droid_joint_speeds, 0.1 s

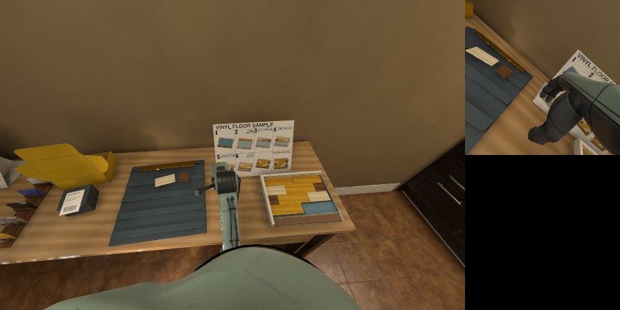R joints -30 2 129 3 -89 -4, 481 262 991, 7 5 -100, 82 56 9, 77, tips 19 8 149, 30 105 150, 8 105 150, -13 48 80. Torso joints 705. Base. Head 23 49. Camera 102 30 1683, 61 26 -75, 39 -92 0

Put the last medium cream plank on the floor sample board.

[-0.59, 0.16, -0.27, -0.36, 0.20, 0.38, 0.33, 0.000, 0.000, 0.000, 0.000, 0.000, 0.000, 0.000, 0.000, 0.000, 0.000, 0.000, 0.000, 0.000, 0.000, 0.000, 0.00, 0.00, 0.00]
